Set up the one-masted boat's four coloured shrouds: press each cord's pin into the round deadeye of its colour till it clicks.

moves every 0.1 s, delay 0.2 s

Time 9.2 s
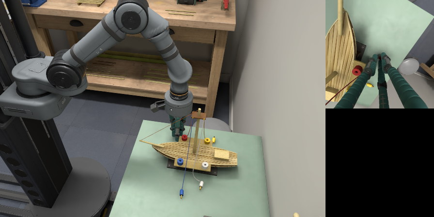C543 R514691425502600493417506555015e478571429

R503483499480496497500
R503484500480496496500
R502485500480495496500
R502485499480495496500
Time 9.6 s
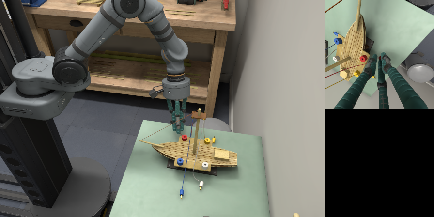C543 R515682426508593465415524546015e474566443

R503486499481495497500
R503486500481496497500
R503485500480496496500
R503485500480495496500
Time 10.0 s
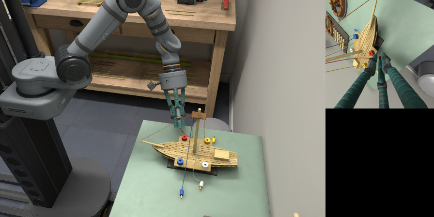C543 R515676425515580442413539531015e474568455

R502487498481495497500
R502490496481495497500
R503493494481495496500
R503496491481496496500
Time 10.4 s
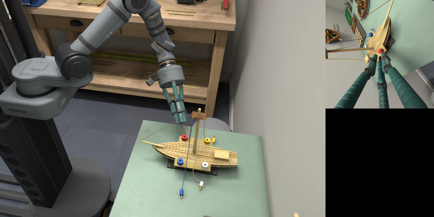C543 R516670425523559423414550512015e475573468

R502498489482496496500
R502499488482495497500
R502499488481495497500
R502500488481495497500
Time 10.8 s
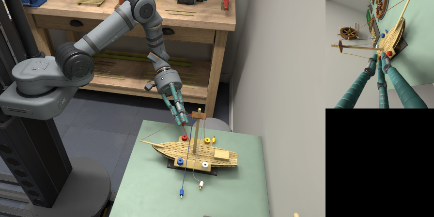C543 R518668421532534411417555491015e479585476

R502500488481495497500
R501500489483496497500
R500500493490498498500
R500500498497499499500
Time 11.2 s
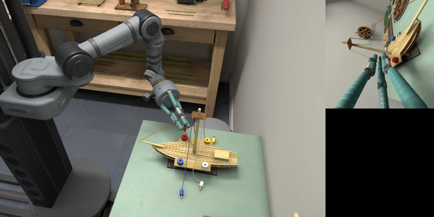C543 R518668415539506408420552470015e484603480

hold
hold
hold
hold
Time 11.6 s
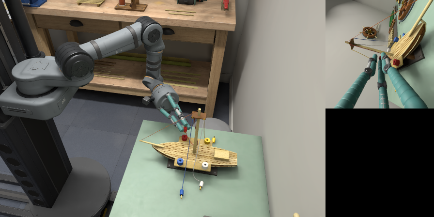C543 R518668414540500408422552466015e485609480

R500501500
R500506500499500499500
R500511501
R501511501
R501507501
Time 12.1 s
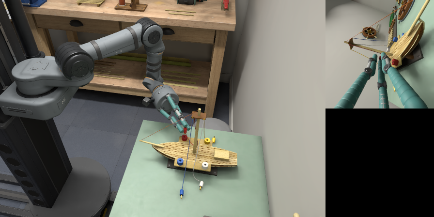C543 R518670414540499408422552466015e485611480

R500505500
R500505500
R500506500
R500507500
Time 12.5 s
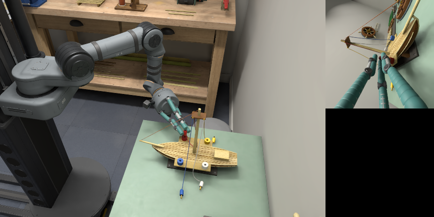C543 R519673415540499408422552465015e486615481

R500508500
R501508500
R501508500
R501507500
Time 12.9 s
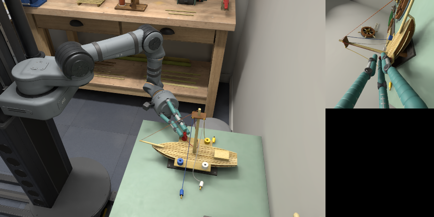C543 R518676415540498408422552465015e486618481

hold
hold
hold
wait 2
R501502500
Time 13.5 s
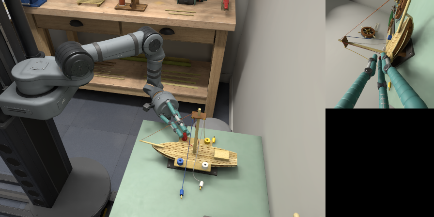C543 R518676415540497408423553465015e486620481

R501499500
R501498500
hold
hold
R500498500500500499511
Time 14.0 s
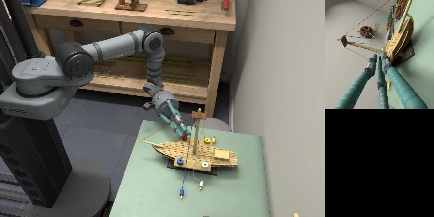C543 R519676415540500408422552466015e486618481

hold
hold
hold
R498499505
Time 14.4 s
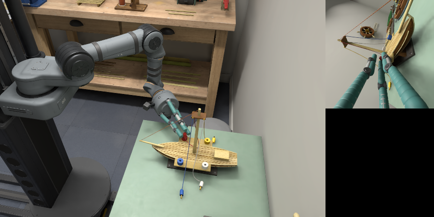C543 R519676415540500408422552466023e486617481

R494495515
R496493519503501500500
R504493516510502501500
R511493510516504502500
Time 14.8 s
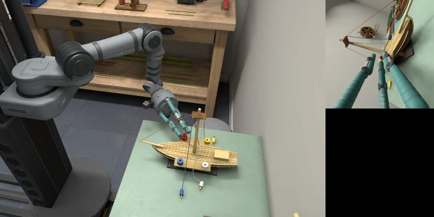C543 R518675416540500408422552466026e484616484

R513493509518505502500
R513493510517505502500
R513494511517504502500
R513494511517504502500
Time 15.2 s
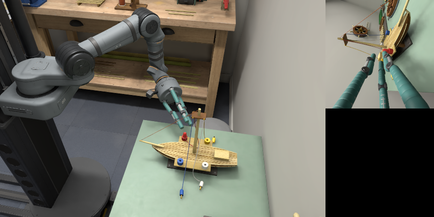C543 R521672423535519408420556481026e483600483

R513493510517504502500
R513493511517504502500
R513493511517504502500
R513494511517504502500
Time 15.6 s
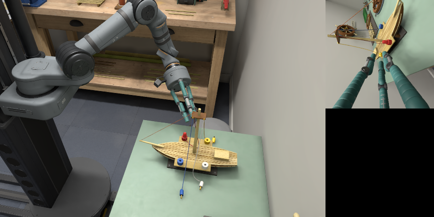C543 R527669428529544415417556501026e480585476

R513494511517504502500
R513496508517504502500
R513500505517504502500
R512504500517504502500
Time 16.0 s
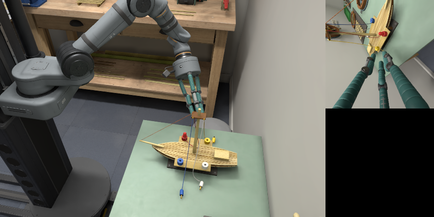C543 R532666432523562425417552518026e479576469

R512509496517504502500
R512512492518504501500
R512513490518504501500
R511513490518503502500
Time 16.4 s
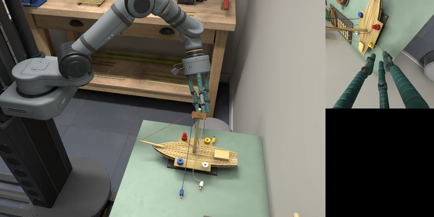C543 R538667434516582445417541538026e480574459

R511514491517503502500
R511514490517504502500
R512514490518504502500
R512514490518504501500
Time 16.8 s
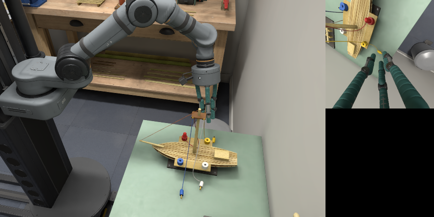C543 R543673429511594468419527552026e484576446

R511514490517504501500
R508510493514503501500
R504505497
hold
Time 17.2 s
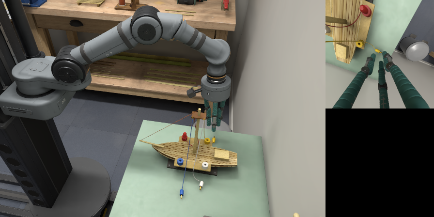C543 R549679425507599492422511562026e488584433

R499500501500500500500
hold
hold
hold
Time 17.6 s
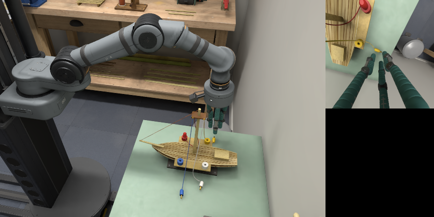C543 R549680424507600499423506563026e489586429

hold
R500511495499501500500
R499522490499502500500
R499524489
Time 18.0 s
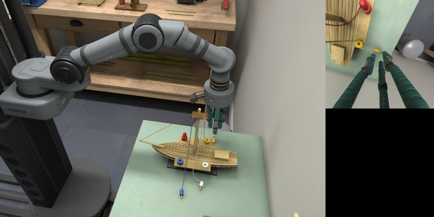C543 R549680424507600499423506563026e489586429

R500520492500501500500
R500517495500501500500
R500514497500502500496
R500510497500506500500
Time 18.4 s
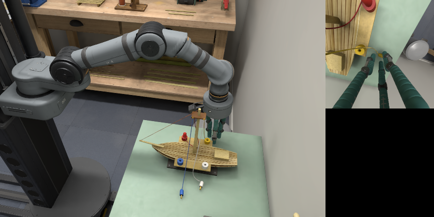C543 R549689420506600498424507565026e491591427

R500507498500509500500
R500504499500507499500
hold
R501501501500500500500
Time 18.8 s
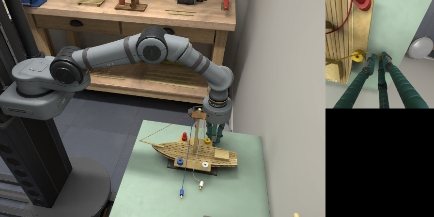C543 R549694419506600497431506572022e492594427

R501501501500500501486
R500501501500500500500
hold
hold
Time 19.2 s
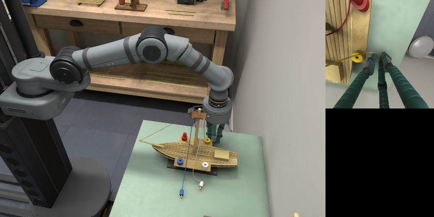C543 R549694419506600497432506573021e492594427

hold
hold
hold
hold
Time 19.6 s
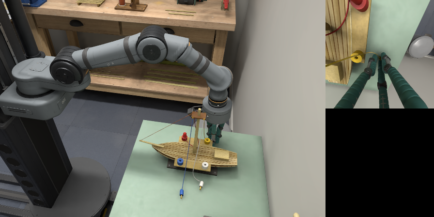C543 R549694419506600497431506573015e492594427

R500489501492498501500
R500478503484497502500
R499475505480497502500
R498479503480497501500
R496483500480497501500
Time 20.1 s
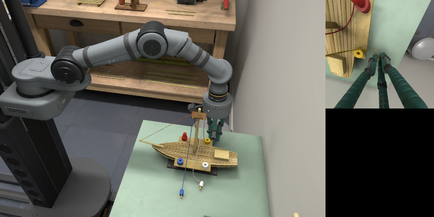C543 R549691419506599490430511571015e492591432

R495485500480497502500
R496485501480497502500
R496486501480497502500
R495486501480497502500
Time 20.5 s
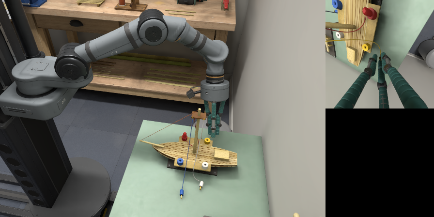C543 R547682420505591459426531560015e491589446

R495485501480497501500
R495485501480497501500
R495487501480497502500
R496488499480497502500
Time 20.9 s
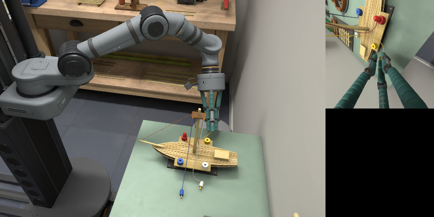C543 R546676420505578438423542548015e491591458

R496490497480497501500
R495493494480497501500
R495496491481497502500
R496498489481497502500
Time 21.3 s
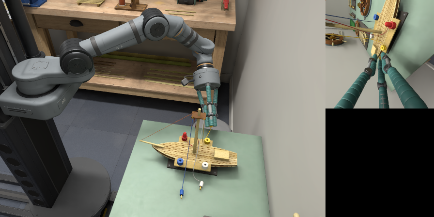C543 R544670420507554416420553527015e491598468

R496499488481497501500
R496499488481497501500
R496499487481497502500
R496500488481497502500
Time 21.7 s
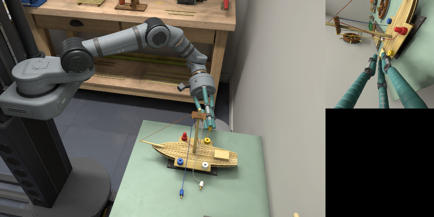C543 R542669416510528405417556508015e493609472

R496500490482497501500
R498500494489498500500
R500500498496499500500
hold
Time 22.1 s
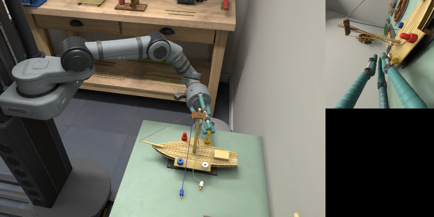C543 R540668410514501401416553489015e493623472

hold
hold
hold
hold
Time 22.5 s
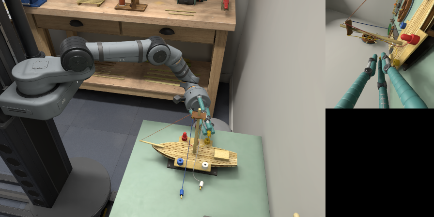C543 R540668410515497401416553486015e493625472

hold
hold
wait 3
R499505501500500501500
R499509501
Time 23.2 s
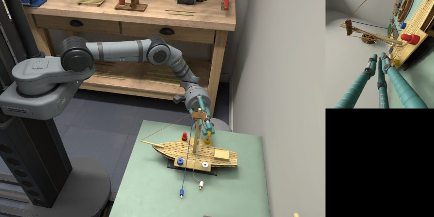C543 R540668410515497401416553486015e493625472

R500509501
R501507500
R501506500
R500505500
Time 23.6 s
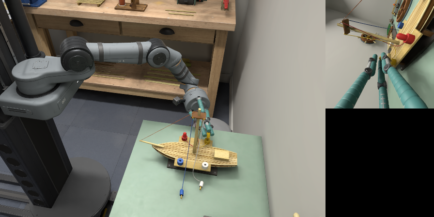C543 R539671410515497401416552486015e493628472

R500505501
R500506501
R500508500
R500509500
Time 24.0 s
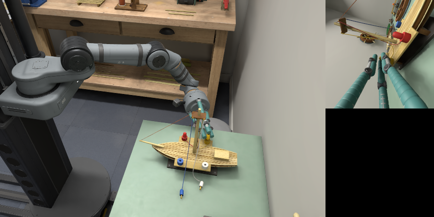C543 R540673410515497401416552486015e492631472

R500509500
R500509500
hold
R500506499
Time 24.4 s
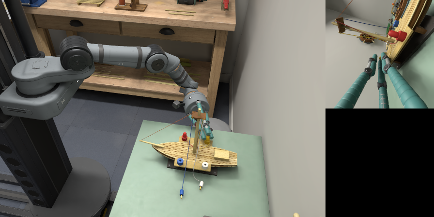C543 R539676410515496401416553485015e491635472

hold
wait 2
R500502499
R500499499
R500498499
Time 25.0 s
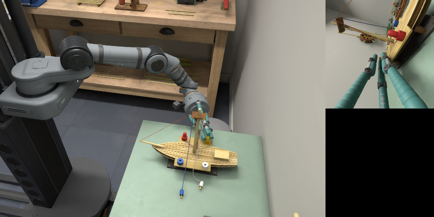C543 R540676410515496401416553485015e491635472

hold
hold
R500498500499500500511
hold
